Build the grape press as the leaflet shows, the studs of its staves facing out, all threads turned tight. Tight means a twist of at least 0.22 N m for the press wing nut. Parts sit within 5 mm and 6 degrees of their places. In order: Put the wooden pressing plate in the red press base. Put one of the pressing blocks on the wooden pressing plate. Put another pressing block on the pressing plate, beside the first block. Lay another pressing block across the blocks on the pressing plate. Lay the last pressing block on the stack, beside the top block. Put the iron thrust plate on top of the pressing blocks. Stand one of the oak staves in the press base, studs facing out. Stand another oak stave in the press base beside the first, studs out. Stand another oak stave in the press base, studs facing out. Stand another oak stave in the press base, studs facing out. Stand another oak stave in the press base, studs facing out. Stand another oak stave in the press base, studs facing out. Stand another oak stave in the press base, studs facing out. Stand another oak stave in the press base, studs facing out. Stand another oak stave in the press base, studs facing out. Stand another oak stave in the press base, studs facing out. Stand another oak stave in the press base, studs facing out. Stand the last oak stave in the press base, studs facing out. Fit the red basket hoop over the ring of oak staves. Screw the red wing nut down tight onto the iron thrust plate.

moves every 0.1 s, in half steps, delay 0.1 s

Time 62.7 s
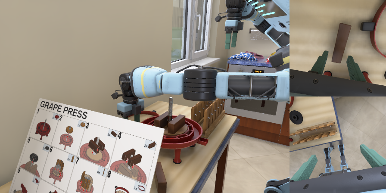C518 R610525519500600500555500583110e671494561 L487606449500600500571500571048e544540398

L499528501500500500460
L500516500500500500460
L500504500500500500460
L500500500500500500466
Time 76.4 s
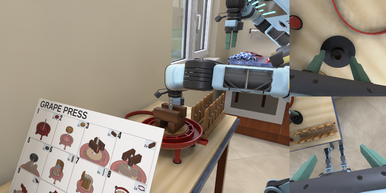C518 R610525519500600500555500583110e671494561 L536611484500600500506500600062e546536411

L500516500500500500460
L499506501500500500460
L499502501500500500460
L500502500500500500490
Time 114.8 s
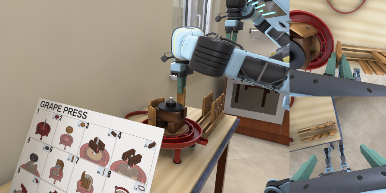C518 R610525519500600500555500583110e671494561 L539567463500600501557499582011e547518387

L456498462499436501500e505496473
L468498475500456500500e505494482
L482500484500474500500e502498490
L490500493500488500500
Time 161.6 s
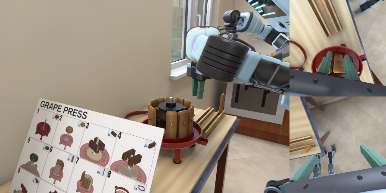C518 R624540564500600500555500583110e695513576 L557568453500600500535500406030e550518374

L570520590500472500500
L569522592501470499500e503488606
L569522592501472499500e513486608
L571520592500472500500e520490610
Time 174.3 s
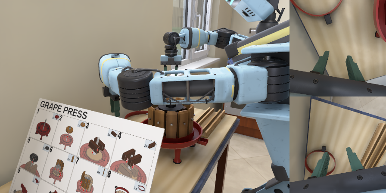C518 R534570529501600500599499486044e609516547 L470591457500600499548499412044e498540386

R429596470500546503500e435552451 L547560568501448501500
R439604475501540501500e441556448 L540550553500458500500
R454600480501528501500e452556454 L528532536501472499500
R471592486501518501500 L518520522501484499500
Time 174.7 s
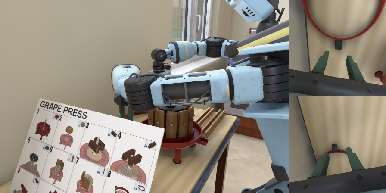C518 R518591522500600500588499452044e594526535 L480604472500600499578499438044e501547398

R486570494 L510508510501492501500
R496544498499502501500
R499518501 L500500500500500500500
hold
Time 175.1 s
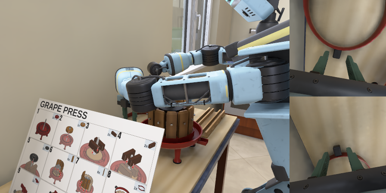C518 R514607521500600500584500445044e589536530 L483607475500600500583500444044e502548401

hold
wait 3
L499500499
hold
hold
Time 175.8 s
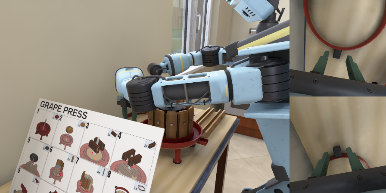C518 R514607521500600499584500445044e589536530 L482607475500600500583500444044e502548401

hold
R496508498 L497508500
R494516497500502500500 L497516500
R496528496 L496528498
R497534497499500499500 L496536498
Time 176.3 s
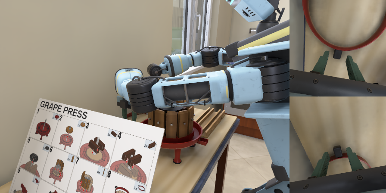C518 R513609520500600499583500445044e589537529 L482609475500600500583500444044e502549401

R497530500 L499532499
R499520499500500500460 L500520500501500501460
R500510500500500500460 L500510500501500501460
R500504500500500500464 L500504500500500500463
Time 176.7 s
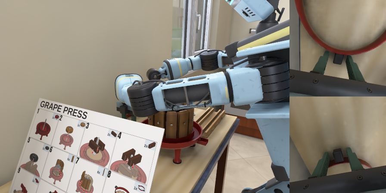C518 R513615520500600499583499444037e588541527 L481615474500600500583500444038e503552401

hold
hold
R500492500 L500492500
R500480500 L500480500
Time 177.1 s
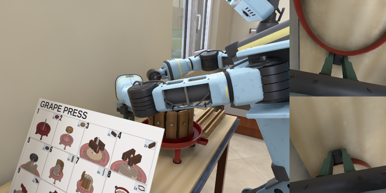C518 R513615520500600499583499444022e587541527 L482616474500600500583500444022e503552401

R500458500 L500460500
R500442500 L500442500
R500422500 L500422500
R500408500 L500408500e492452497
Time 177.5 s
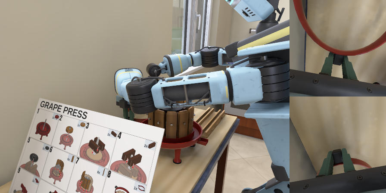C518 R513605520500600499583499445022e588537528 L481606474500600500583500444022e502549401

R500402500 L501402499e492448500
R502402496 L502402496e494454497
R505402490 L505404490e495456494
R508402482 L509404481e493454487
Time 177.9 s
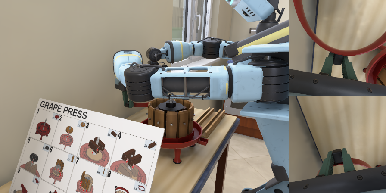C518 R513584520500600499583499445022e589526530 L482584474500600500583500444022e501539400

R514410468 L515412467e493460471
R520418454 L522418453e492462456
R528432439 L528434436e491458435
R534446428 L533448426e493458425
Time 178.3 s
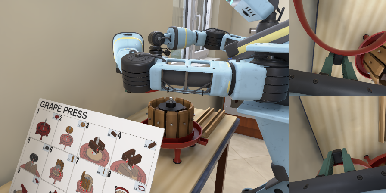C518 R517565511500600500583500445022e591514530 L485565466500600501583501445022e499530394

R537462419 L536464418e496466416
R539476415497500500500 L539478412497500500500e500478415
R540488411 L540490408e505492411
R540492411 L540494408
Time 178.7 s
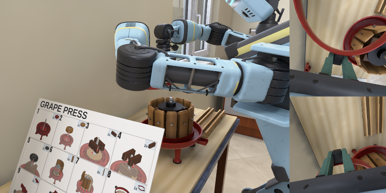C518 R525558493500600499583500445022e593508529 L494558448500600501584501445022e498523376

R542502410 L542504407
R540502411 L540502408
R539502412e490482474 L539502410
R539502415 L539502412
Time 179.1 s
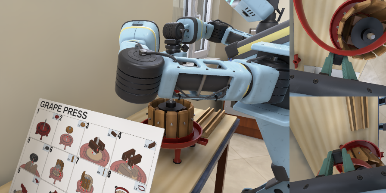C518 R534558473500600499584499445022e592505526 L503558428500600501584501445022e501524356

R534500428500500500500 L533502423
R528502442 L526504440
R518502461 L517502460
R509500478 L509502475
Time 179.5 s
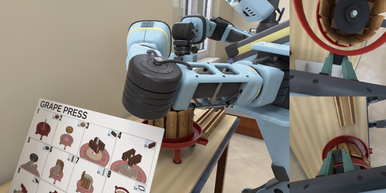C518 R541558458500600499584500445022e589501520 L510559413500600501584501445022e507525340

R505500490 L505502487
hold
L499500499499500501500
hold
hold
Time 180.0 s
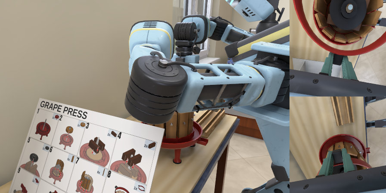C518 R542558456500600499584499445022e589501518 L511559410500600501584500446022e509526337

R501506504499500501500 L499506501
R501514504497500503500 L500512503497500503500
R501524504 L501520501
R500530503 L500528500
R500534503 L497534500
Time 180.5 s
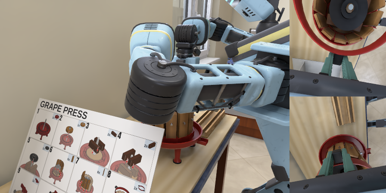C518 R542561456499600498584500446022e589503519 L511561411499600500584501446022e508526337

R499536501 L497536500
R499536501 L497536500e503502494
R500536503 L499536499e503504497
R501534501 L499534499
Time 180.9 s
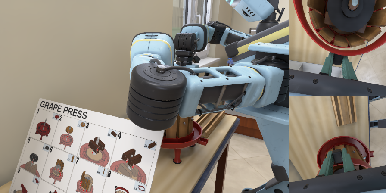C518 R542569457499600498584500446022e588506520 L511568411499600500584501446022e509528336

R501534501 L499532499
R500528503 L497526500
R500526503 L499524501
R499520501 L497520500
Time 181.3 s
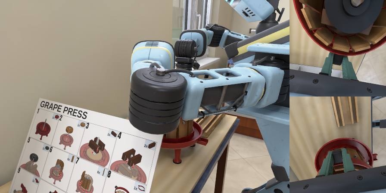C518 R542575456499600498584500446022e587510520 L511575411499600500584501446022e509530335

R499516501 L496516498
R499510501 L496510498
R499506501 L497506500
R499504501 L497504500
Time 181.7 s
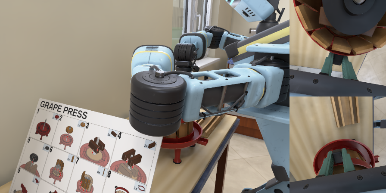C518 R542578457499600498584499446022e586511521 L511578411499600500584500446022e509531335

hold
hold
hold
hold
